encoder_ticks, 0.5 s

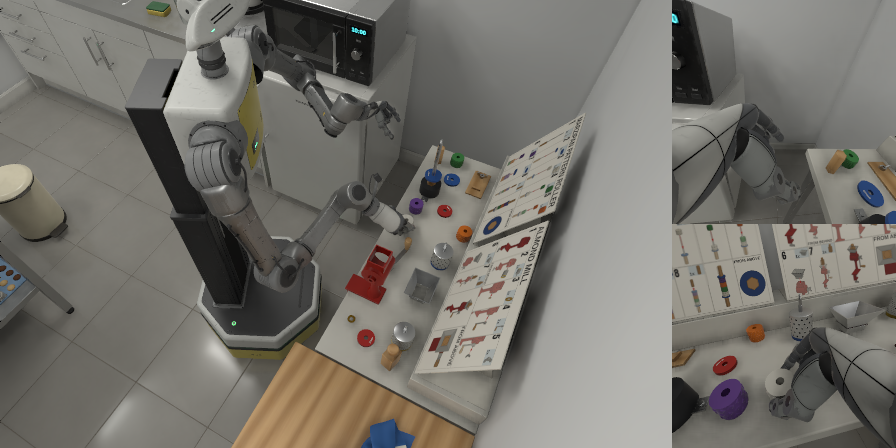R joints 15 15 -55 99 -30 -77 131, 589 -46 831, 52 41 -75, 62 -79 0, 27, tips 13 18 134, 17 76 135, 6 47 78, -11 44 69. L joints 15 45 -50 129 -15 -102 146, 547 284 951, 66 -17 -73, -26 -97 0, 47, tips 12 -8 134, 16 -95 135, 7 -47 81, -11 -43 71. Torso joints 799. Base. Camera 406 -941 2064, -3 58 -81, 100 5 -1
2219,2220,1427,3172,1704,1176,3533,27,13,18,134,17,76,135,6,47,78,-11,44,69,2219,2563,1474,3518,1872,892,3706,47,12,-8,134,16,-95,135,7,-47,81,-11,-43,71,799,0,0,2048

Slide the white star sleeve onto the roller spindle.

2269,2203,1445,3257,1752,1083,3452,12,14,33,132,19,62,132,6,47,72,-11,44,63,2219,2563,1475,3519,1873,891,3706,47,11,-8,134,16,-95,135,7,-47,80,-11,-43,71,798,0,0,2048
